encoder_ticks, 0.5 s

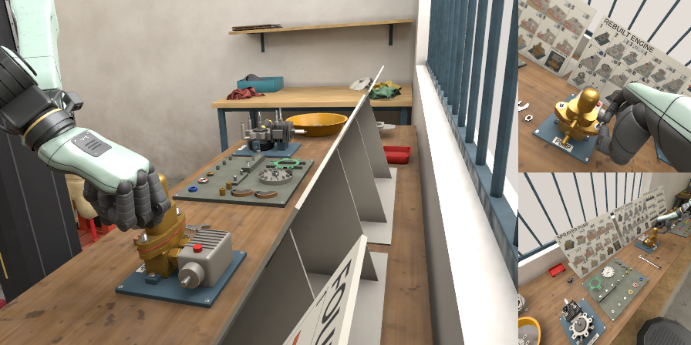R joints 51 36 77 34 -91 -41, 582 -418 104, 3 14 -99, 100 -1 2, 0, tips 23 41 129, 25 67 131, 8 54 76, -13 51 68. Torso joints 640. Base. Camera 936 -872 363, -32 89 -32, 95 31 -7
2634,2456,2926,2429,1009,1581,0,23,41,129,25,67,131,8,54,76,-13,51,68,640,0,0,2048

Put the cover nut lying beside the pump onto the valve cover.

2625,2452,2916,2427,1029,1582,0,23,44,128,26,64,129,8,53,80,-13,50,71,640,0,0,2048
